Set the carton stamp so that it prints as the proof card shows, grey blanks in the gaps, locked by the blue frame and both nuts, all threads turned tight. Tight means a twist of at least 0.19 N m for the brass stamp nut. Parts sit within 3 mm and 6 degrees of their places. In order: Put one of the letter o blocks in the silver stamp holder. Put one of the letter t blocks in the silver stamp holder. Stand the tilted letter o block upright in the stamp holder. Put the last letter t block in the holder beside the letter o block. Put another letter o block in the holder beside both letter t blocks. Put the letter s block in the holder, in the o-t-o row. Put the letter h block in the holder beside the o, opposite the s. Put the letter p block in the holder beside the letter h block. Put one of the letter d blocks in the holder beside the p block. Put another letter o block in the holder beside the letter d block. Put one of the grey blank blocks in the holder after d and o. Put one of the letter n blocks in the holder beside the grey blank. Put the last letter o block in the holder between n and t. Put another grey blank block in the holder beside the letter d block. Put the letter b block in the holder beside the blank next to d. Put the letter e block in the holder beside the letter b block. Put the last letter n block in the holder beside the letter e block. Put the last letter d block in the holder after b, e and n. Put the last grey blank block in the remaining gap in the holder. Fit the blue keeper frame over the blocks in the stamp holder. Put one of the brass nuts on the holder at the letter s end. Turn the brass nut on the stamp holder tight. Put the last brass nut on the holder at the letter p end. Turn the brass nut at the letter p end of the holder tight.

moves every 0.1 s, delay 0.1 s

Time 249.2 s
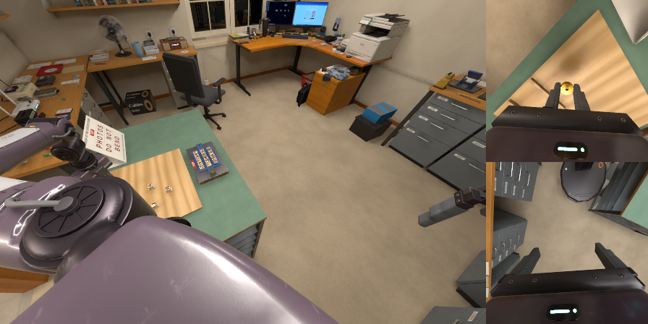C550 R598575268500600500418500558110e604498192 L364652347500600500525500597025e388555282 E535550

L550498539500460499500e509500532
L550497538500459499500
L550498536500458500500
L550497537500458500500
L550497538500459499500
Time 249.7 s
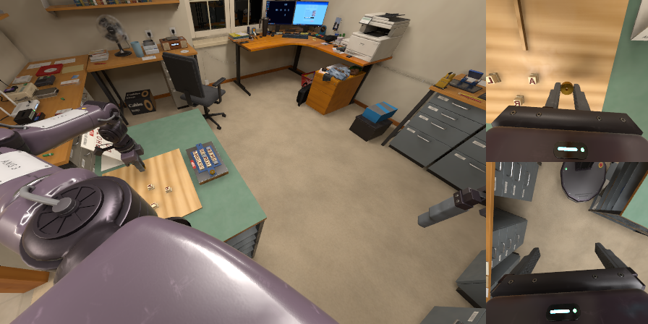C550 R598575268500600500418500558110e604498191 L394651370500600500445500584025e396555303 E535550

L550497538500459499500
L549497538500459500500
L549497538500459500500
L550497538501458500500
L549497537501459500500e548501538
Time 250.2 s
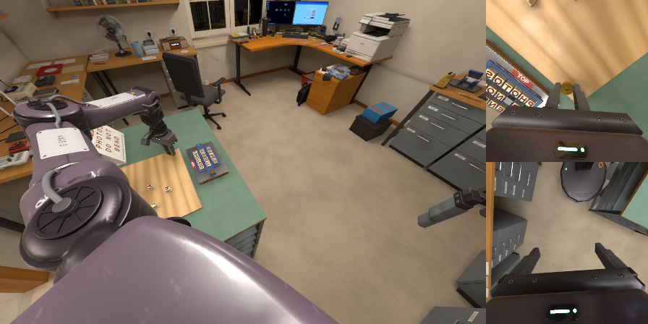C550 R597575268500600500418500558110e604498191 L421650392500600499402501521025e414555324 E535550

Re498499502 L547497536500461500500e555504536
L541498531500465500500
L533499525501472501500
L521503514501482500500
L510508505500491500500
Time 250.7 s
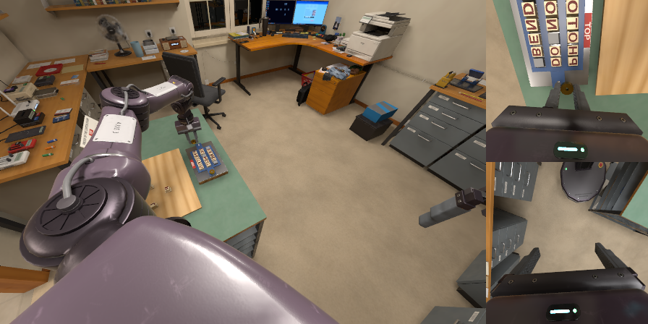C551 R597575267500600500418500558110e603498191 L441649408500600500408500462025e436558337 E535550

L503505500
hold
L500498497501500500500
hold
hold
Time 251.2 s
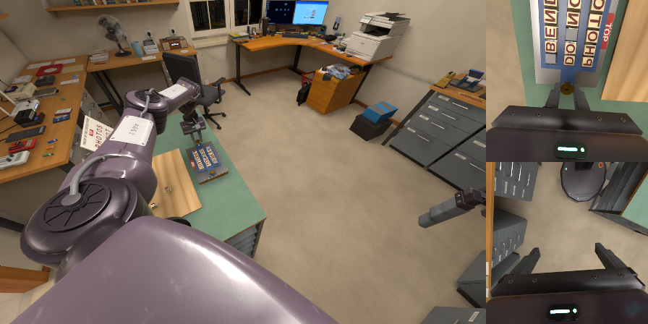C550 R597575267500600500418500558110e603498191 L444652410500600500411500454025e442560338 E535550

hold
hold
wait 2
L500498496
hold
hold
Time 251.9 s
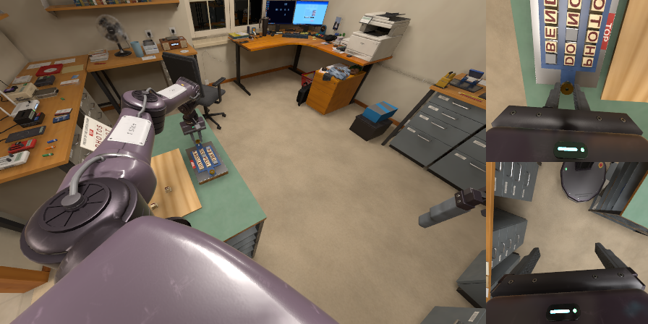C550 R597575267500600500418500558110e603498191 L444652410500600500411500454025e441560338 E535550

hold
L501502497
L502505496
L502505496
L500504497
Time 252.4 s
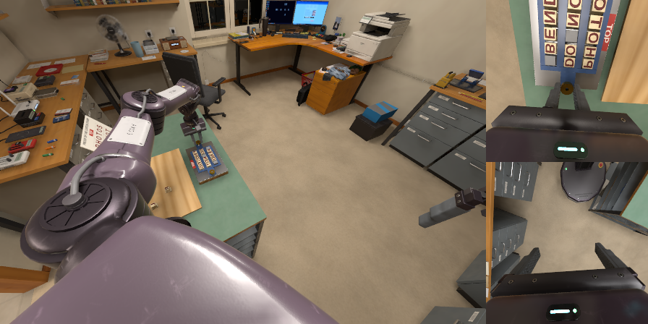C550 R597575267500600500418500558110e603498191 L445654409500600500411500454025e441561338 E535550

L500503498
L500503498
L500503497
L501502497
L501501497
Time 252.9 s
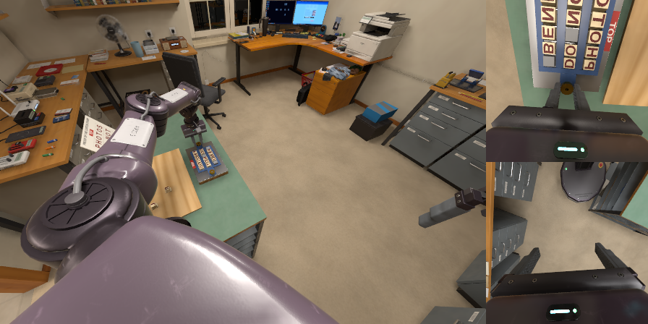C550 R597575267500600500418500558110e603498191 L445656410500600500411500454025e443563338 E535550

L501501497
hold
hold
L501500497500514500500
L501500497500530500500
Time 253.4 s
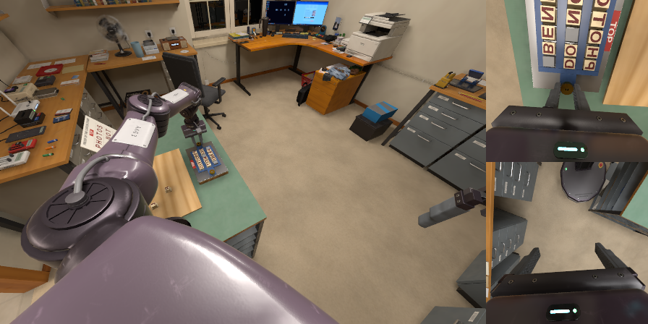C550 R597575267500600500418500558110e603498191 L445656410500600500410500457025e443563339 E535550

L501500497500543500500
L501500497500551500500e502494502
L501500497500555500500
L501500497500555500500
L501500497500555500500
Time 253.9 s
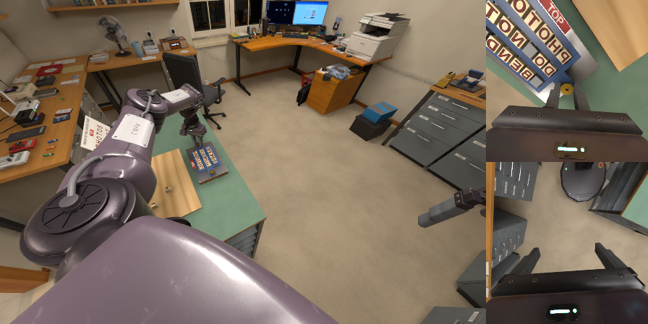C550 R597575267500600500418500558110e603498191 L445657410500600500409500542025e442560339 E535550

L501500497500556500500e504502500
L501500497500556500500
L502500497500555500500e506504502
L502500497500555500500
L502500496500555500500e504503501
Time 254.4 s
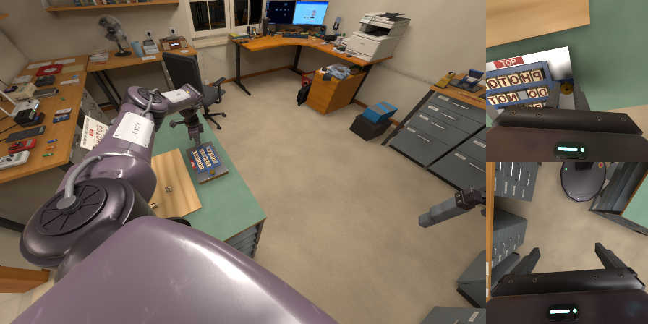C550 R597575267500600500418500558110e603498191 L445656410500600500500500600025e443558339 E535550

L502499496500556500500e504504500
L502499496500556500500e504503500
L502499496501555500500e502504501
L502499496501555500500e502503501
L502499496500555500500e504501501
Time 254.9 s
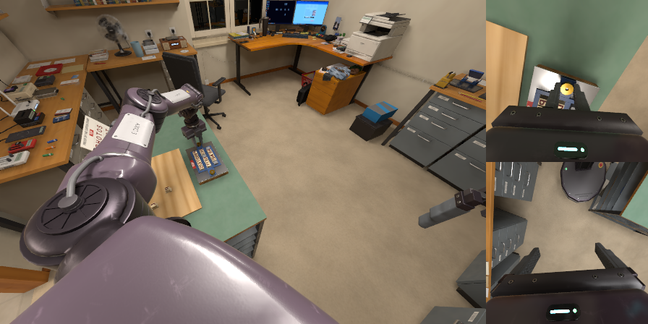C551 R597575267500600500418500558110e603498190 L445657410500600500586500551025e442560338 E535550

L502499496500556500500e504502501
L501499496500556500500e504503501
L501499496500555500500e504503501
L501499496500555500500e504503501
L501499496500555500500e505503501
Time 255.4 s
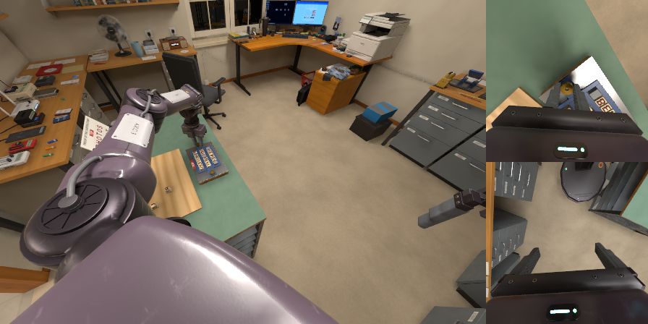C551 R597575267500600500418500558110e603498190 L445657410500600500588500452025e442559338 E535550

L501499496500554500500e505502502
L501499496500551500500e504501502
L501499496500540500500
L501499496500528500500
L501499496500515501500
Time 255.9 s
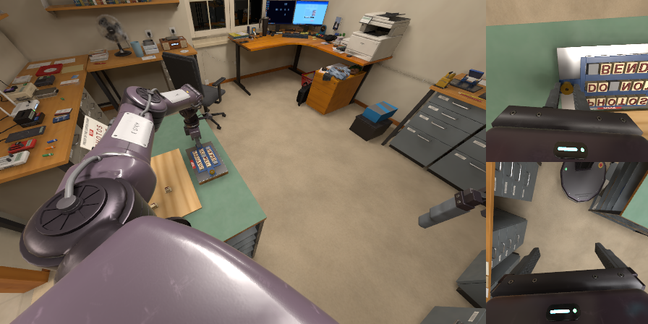C551 R597575267500600500418500558110e603498190 L445657410501600500526500403025e442558338 E535550

hold
L501499496500501500500
hold
L500498497
hold
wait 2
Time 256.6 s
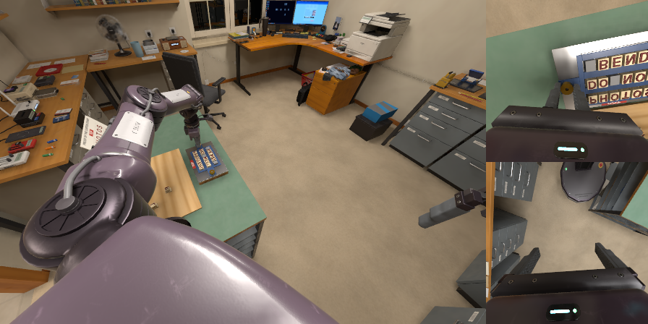C551 R597575267500600500418500558110e603498190 L445657410500600500521500402025e442558338 E535550

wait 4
L500498497500500500510
L500498497500500500508
hold
hold
hold
L501499497
hold
L501499498500491500500
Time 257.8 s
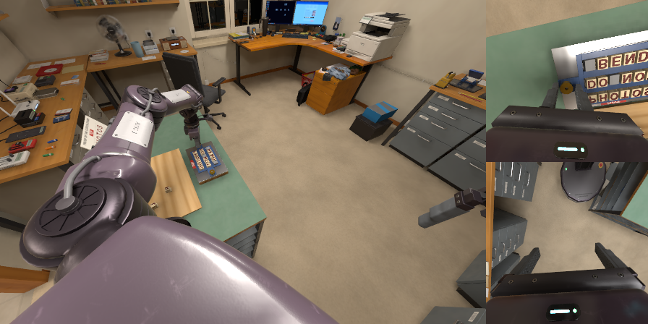C550 R597575267500600500418500558110e603498191 L445657410500600500521500402033e442558339 E535550

L500498498500477500500
L500498498500464500500
L500499498500454500500
L501499497500449500500
L500498497500447500500
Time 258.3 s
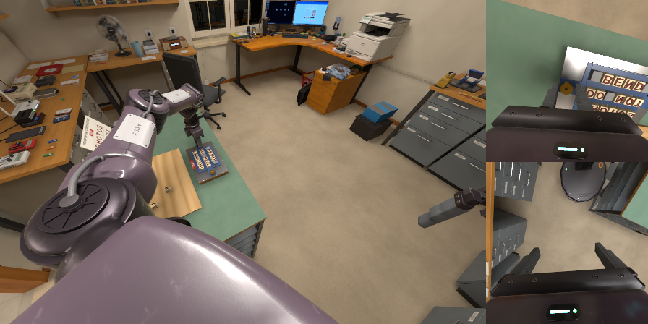C550 R597575267500600500418500558110e603498191 L445657410500600500573500432033e443561339 E535550

L499498497500446500500
L500499498500446500500
L500499497500447500500
L501498497500447501500
L500498497500447501500e506502501
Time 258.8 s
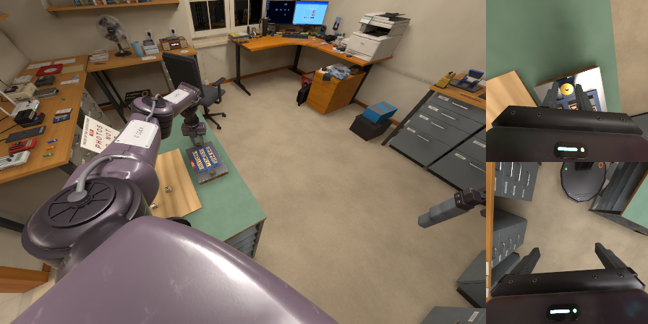C550 R597575267500600500418500558110e603498191 L444657410500600500596500527033e446565339 E535550

L501499496500447500500
L500498496500447500500e503500500
L500498497500447500500e504499500
L500498497501447500500
L500498497500447500500e504501500
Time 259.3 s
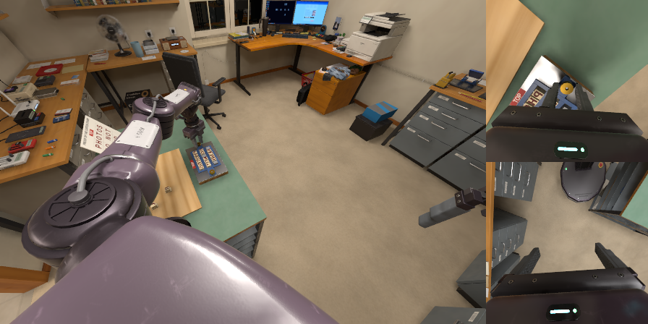C550 R597575267500600500418500558110e603498191 L445656410500600500529500596033e445565339 E535550

L500499496500446500500
L502498497500446500500
L500498496500447500500e506502501
L501499496500447500500e503500500
L500498497500447500500e503499500
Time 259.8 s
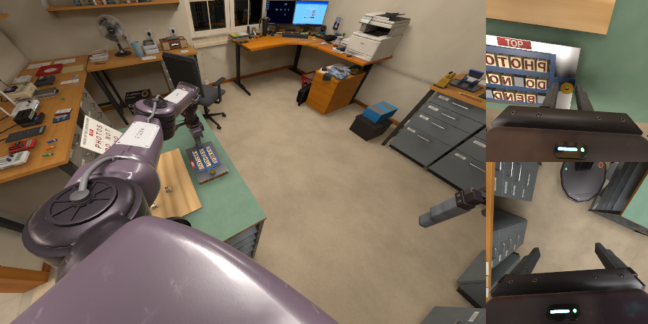C550 R597575267500600500418500558110e603498191 L445657410500600500434500575033e446565339 E535550

L500499497500447500500
L500498497500446500500e505501500
L500499496500446500500
L500498496500448500500e502500499
L501499496500450500500e502500500
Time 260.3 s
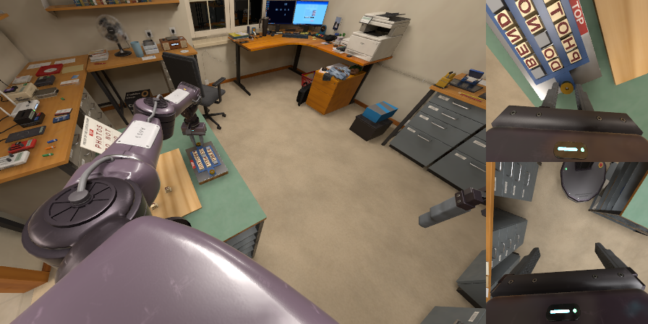C550 R597575267500600500418500558110e603498191 L444656410500600500400500493033e447565339 E535550

L500498497501458500500e501502500
L501498497501469500478e503503500
L500499496500481500500e505502501
Le506502501
hold
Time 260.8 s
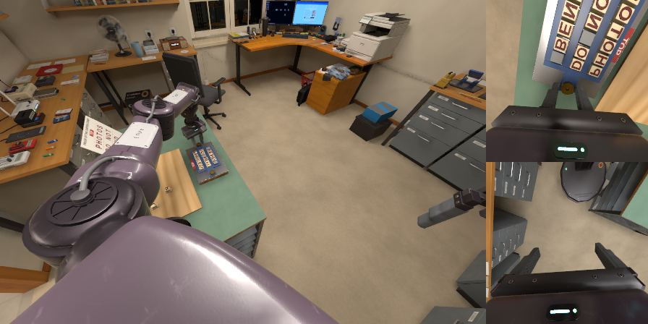C550 R597575267500600500418500558110e603498191 L445657410500600500428500431033e447566339 E535550

L500498497500500500500
L501498497
hold
L501498497500509500500
L501498497500523500500
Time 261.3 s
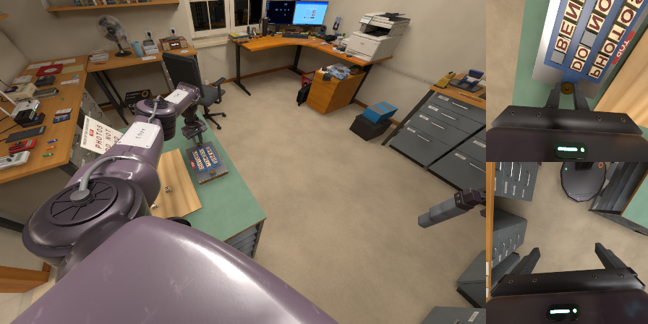C550 R597575267500600500418500558110e603498191 L445657410500600500428500431024e447566339 E535550

L501498497501536500500
L501498497501546500500
L501498497500552500500e499493501
L501498497500553500500
L501498497500553500500
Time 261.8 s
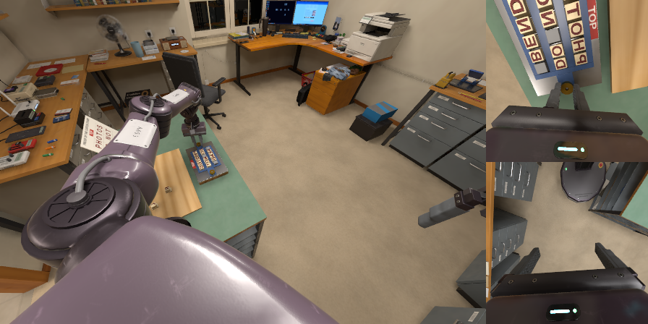C550 R597575267500600500418500558110e603498191 L445657410500600500400500505023e444562339 E535550

L501498497500553500500
L501498497500553500500
L501498496500553500500
L501498496500553500500
L500498497500553500500e505502501
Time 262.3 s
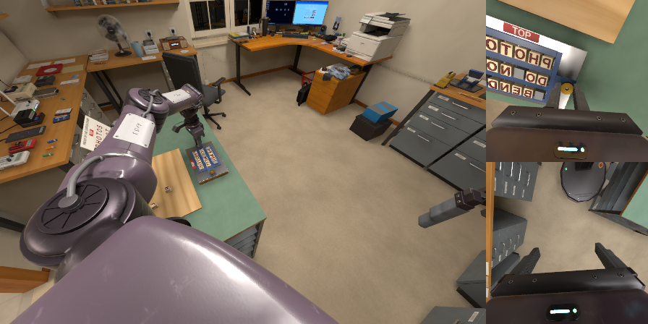C551 R597575267500600500418500558110e603498190 L445657410500600500451500587023e442558338 E535550

L500498497500554500500
L500498497500553500500e505502501
L501498497500553500500e505503501
L501498497500554500500e505503501
L501498497500554500500e505503501
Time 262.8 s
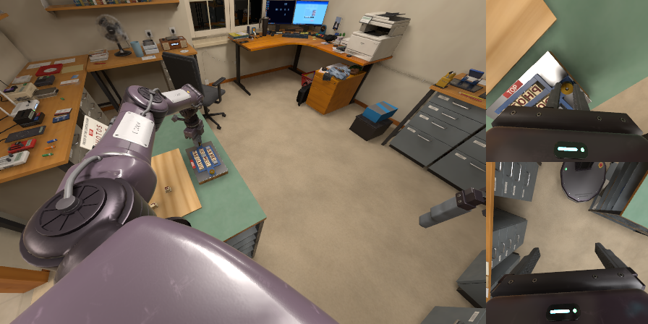C551 R597574267500600500418500558110e603498190 L445656410500600500548500588023e443558338 E535550

L501498497500553500500e505502501
L500498497500553500500e505503501
L501498497500553500500e505503500
L501498497500553500500e505501501
L501498497500554500500e505501501
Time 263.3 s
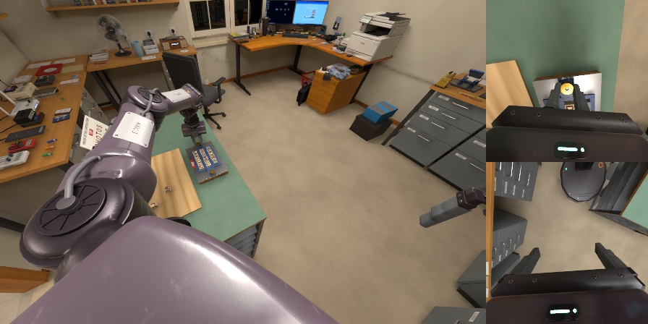C551 R597574267500600500418500558110e603498190 L445656410500600500600500506023e443558338 E535550

L501498497500554500500e505503501
L501498497500554500500e505503501
L501498497500552500500e505502501
L501498497500550500500e505502501
L501498497500543500500e505504500
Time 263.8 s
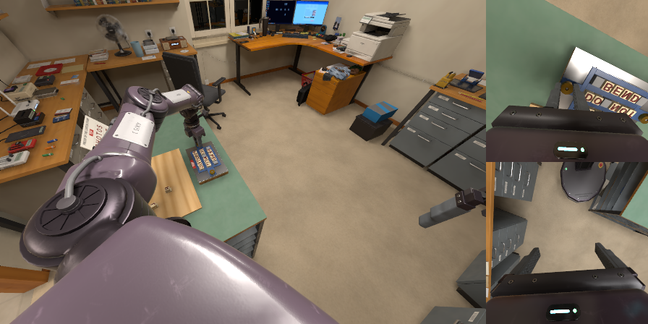C551 R597575267500600500418500558110e603498190 L445657410500600500566500425023e443559338 E535550

L501498497500532500500
L501498497500519500500
hold
hold
L501498497500500500510
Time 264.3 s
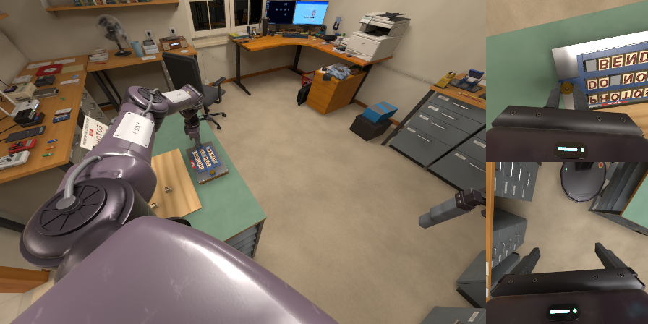C551 R597575267500600500418500558110e603498190 L445657410500600500521500402023e443558338 E535550

hold
hold
hold
hold
L500499497500491500500
L499499498500477500500
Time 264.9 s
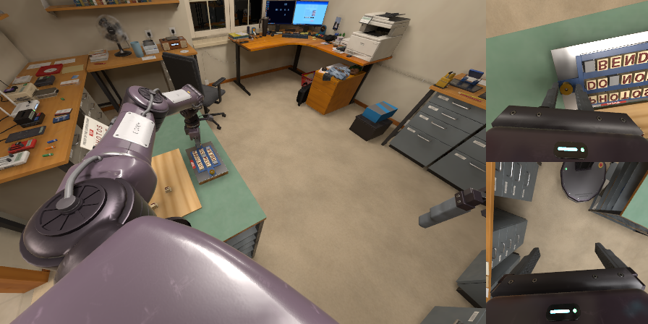C550 R597575267500600500418500558110e603498191 L445657410500600500523500403033e443559339 E535550

L499499498500463500500
L500499498500453500500
L501498497501449500500
L500498497501447500500
L499498497500446500500
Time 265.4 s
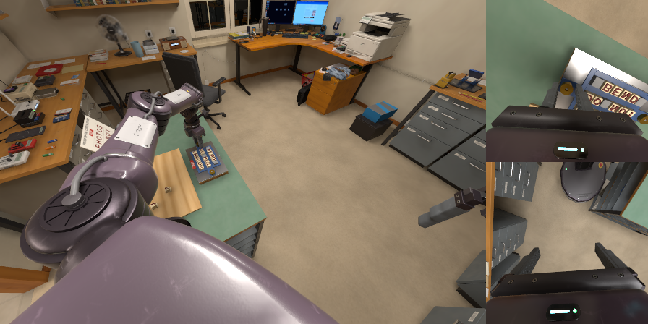C551 R597575267500600500418500558110e603498191 L445657410500600500585500448033e443562338 E535550

L500499497500447500500
L501499497500447500500
L500498497500447500500e509505501
L501498497500447500500e507502501
L500498497500447500500e504500500
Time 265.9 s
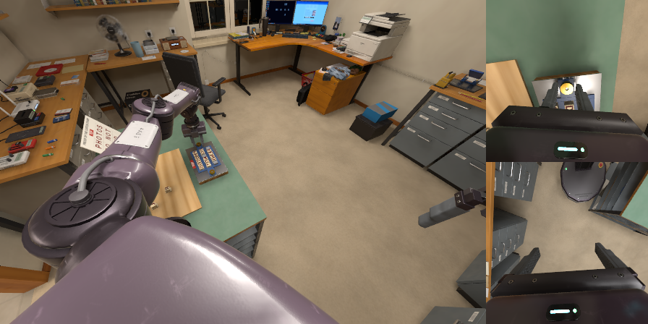C550 R597575267500600500418500558110e603498191 L445657410500600500593500536033e446565339 E535550

L500498497500447500500
L500498497500446500500e505501501
L501499496500447500500
L501498496500447500500e502501500
L500499496500446500500e503501500
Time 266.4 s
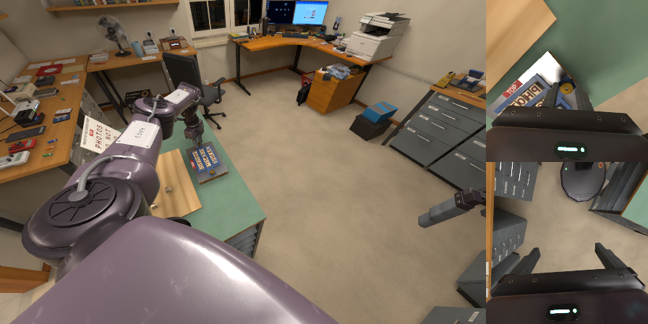C550 R597575267500600500418500558110e603498191 L445657410500600500519500598033e446565339 E535550

L500498497500447500500e505501500
L500499497500447500500e504501501
L501498497500446500500
L501498496500446500500e504502500
L500499496500447500500e503501500
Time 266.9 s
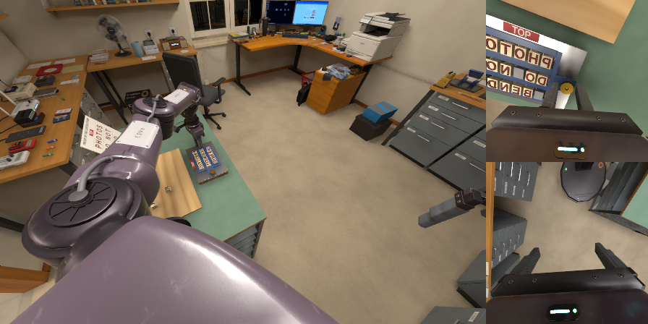C550 R597575267500600500418500558110e603498191 L445657410500600500420500560033e446565339 E535550

L500498497500447500500e503499500
L501498497500447500500
L500498496500448500500e504502500
L500499496500449500500e502501500
L500498497500457500500
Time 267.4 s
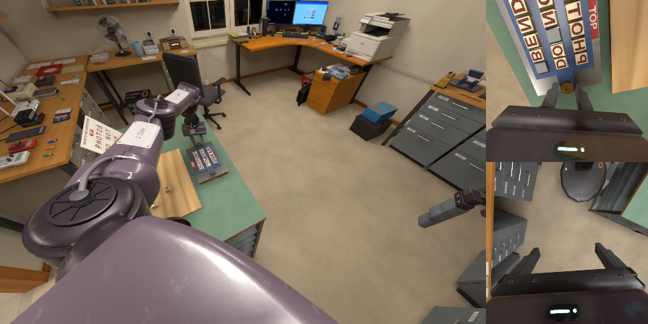C550 R597575267500600500418500558110e603498191 L445657410500600500403500474033e447566339 E535550

L501498497500469500478
L501499496500482500500
L501499496501493500500
hold
hold
